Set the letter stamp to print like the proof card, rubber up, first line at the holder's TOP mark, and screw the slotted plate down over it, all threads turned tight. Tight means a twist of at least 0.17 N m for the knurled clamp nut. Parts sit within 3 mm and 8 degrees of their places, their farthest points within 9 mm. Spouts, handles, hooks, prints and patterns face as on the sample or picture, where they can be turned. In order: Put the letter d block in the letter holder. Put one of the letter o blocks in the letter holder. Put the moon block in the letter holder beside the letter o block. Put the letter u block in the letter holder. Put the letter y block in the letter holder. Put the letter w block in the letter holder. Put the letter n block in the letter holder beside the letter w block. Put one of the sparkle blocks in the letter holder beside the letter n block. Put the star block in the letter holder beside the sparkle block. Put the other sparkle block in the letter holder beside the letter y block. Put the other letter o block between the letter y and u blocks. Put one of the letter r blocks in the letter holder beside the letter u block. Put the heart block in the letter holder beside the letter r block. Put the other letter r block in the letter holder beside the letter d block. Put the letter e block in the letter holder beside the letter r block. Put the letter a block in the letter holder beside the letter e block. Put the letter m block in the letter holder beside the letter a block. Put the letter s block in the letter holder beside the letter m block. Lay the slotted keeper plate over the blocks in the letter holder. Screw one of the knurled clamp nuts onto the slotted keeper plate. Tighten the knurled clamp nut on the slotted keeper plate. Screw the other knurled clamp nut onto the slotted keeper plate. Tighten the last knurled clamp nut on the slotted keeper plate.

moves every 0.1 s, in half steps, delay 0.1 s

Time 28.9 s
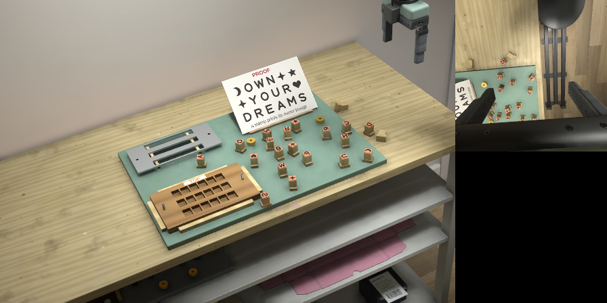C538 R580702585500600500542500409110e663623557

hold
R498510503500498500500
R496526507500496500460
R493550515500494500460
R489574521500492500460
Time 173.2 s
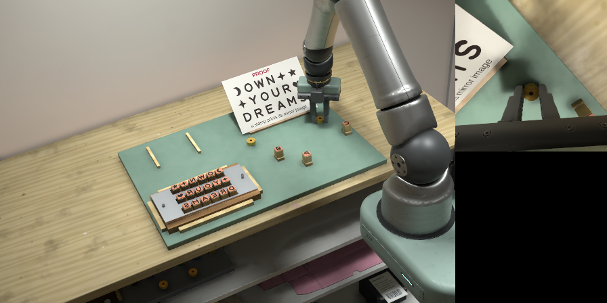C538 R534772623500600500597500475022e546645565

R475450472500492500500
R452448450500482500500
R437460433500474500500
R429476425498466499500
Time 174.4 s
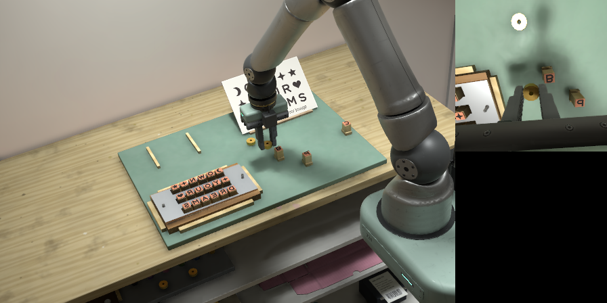C538 R492761579500600500590500543022e538635539

R437508433500472500500
R446506443500480500500
R462504459
R474502474499496502500
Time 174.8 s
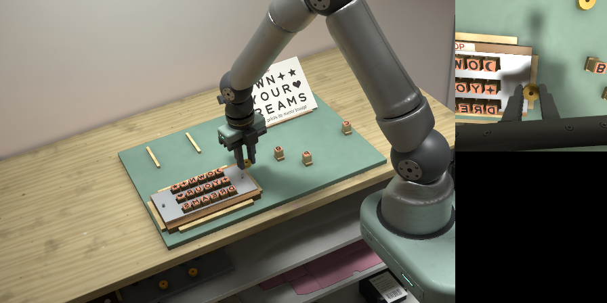C538 R480763565500600501582500557022e533636536

R489502488
hold
R500500500
hold
R500500500
R501504498
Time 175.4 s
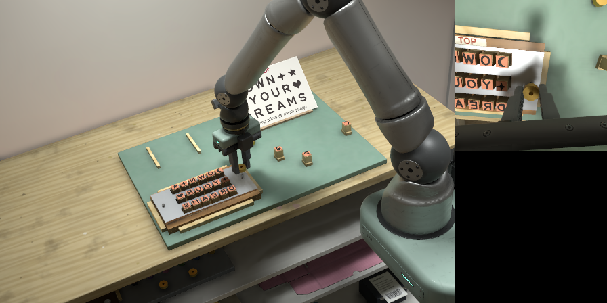C538 R479763564499600500582500558022e532636536

R502510497
R501514498
R500514500
R500514500
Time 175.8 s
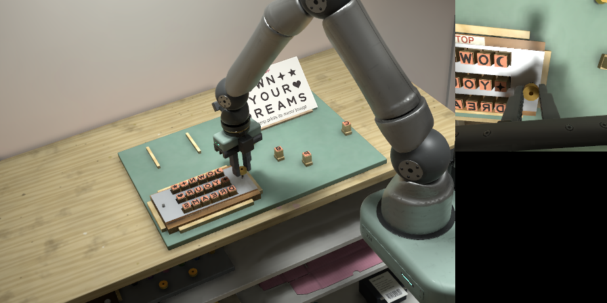C538 R479765564499600500582500558022e531637536

R500514500
R500510500
R500504500499508497500
R500504500498548499500
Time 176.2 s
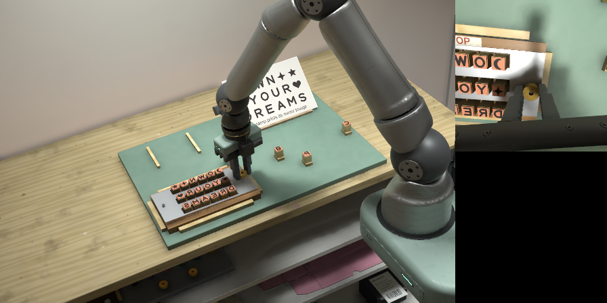C538 R479767564499600500582500557022e530638537

R500504500500592500500e482502472
R500504500500610500500
R501504498500614500500
R501504498500616500500
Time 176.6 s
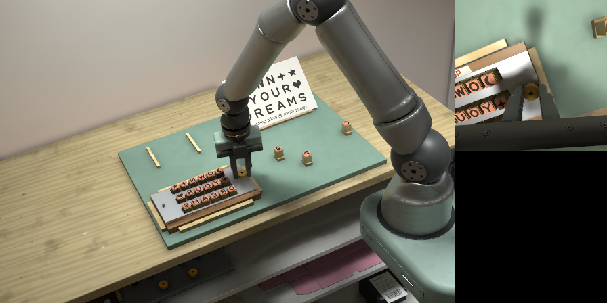C538 R479767564500600500600500494022e526638531

R501504498500616500500
R501504498498614499500
R501504498498614499500e475508465
R501504498500616500500
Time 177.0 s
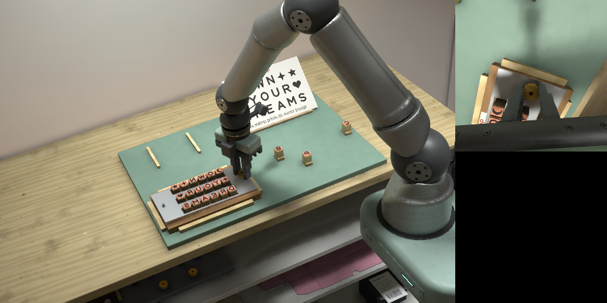C538 R479767564500600500560500420022e522639524

R501504498500616500500
R501504498498616499500
R501504498498614499500
R501504498500614500500
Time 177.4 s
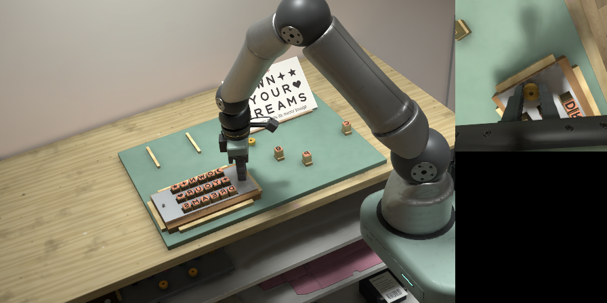C538 R479767564500600500467500406022e518641517

R501504498500616500500
R501504498498616499500e471522460
R501504498498616499500
R501504498500614500500
